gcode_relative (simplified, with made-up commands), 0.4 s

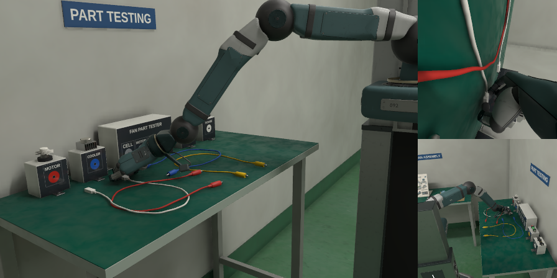R 411 -676 804, -20 -78 -60, 97 -23 -2, 3, tips 18 34 106, 19 61 108, 6 44 64. Base. Camera 1104 96 1148, -80 -54 -24, -55 83 -3

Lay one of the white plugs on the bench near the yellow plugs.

G91 G1 X-1.0 Y0.4 Z15.2 A0.0 B0.0 C0.0 S0.0
